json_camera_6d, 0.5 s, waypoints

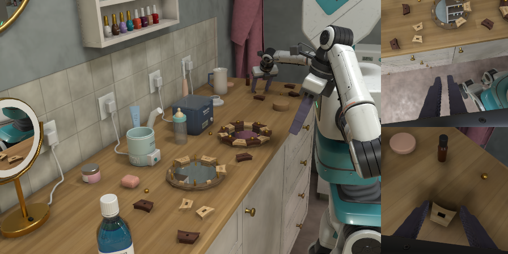R 383 -209 2221, -5 58 82, 98 -12 14, 68. L 287 3 1095, -24 82 52, 48 -37 80, 14. Base. Camera 715, -5 -92 -39
{"right": {"position": [0.383, -0.209, 2.221], "rotation": [-0.175, -0.809, 0.561, 0.983, -0.118, 0.137], "gripper": 0.068}, "left": {"position": [0.287, 0.003, 1.095], "rotation": [-0.844, -0.441, 0.303, 0.478, -0.365, 0.799], "gripper": 0.014}, "base": [0.000, 0.000, 0.000]}

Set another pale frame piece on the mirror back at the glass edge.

{"right": {"position": [0.383, -0.209, 2.221], "rotation": [-0.175, -0.809, 0.561, 0.983, -0.117, 0.138], "gripper": 0.052}, "left": {"position": [0.287, 0.002, 1.095], "rotation": [-0.844, -0.441, 0.303, 0.478, -0.365, 0.799], "gripper": 0.014}, "base": [0.000, 0.000, 0.000]}
